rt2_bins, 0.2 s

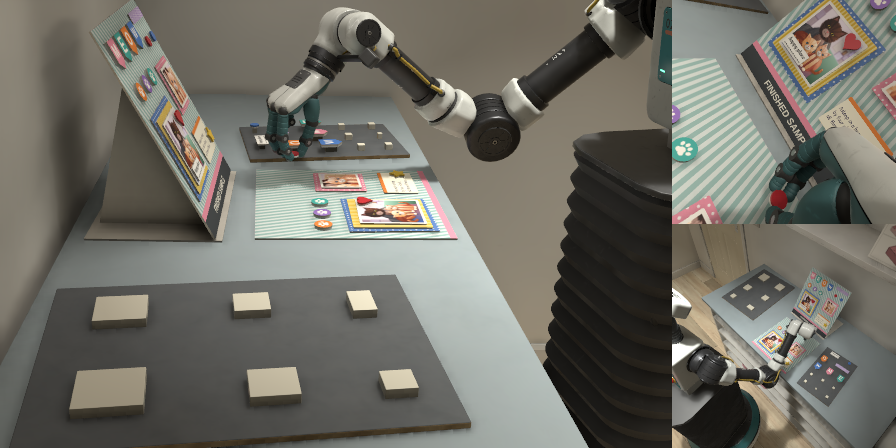R 587 -304 63, 0 0 -100, 94 34 0, 11, tips 15 34 124, 23 60 125, 6 59 125, -10 43 56, -22 42 51. Base. Camera 876 1026 506, -25 -89 -39, -97 25 4

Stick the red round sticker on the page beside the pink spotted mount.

0 128 128 119 128 128 128 255 128 128 128 128 128 128 128 128 128 128 128 128 128 128 128 128 128 128
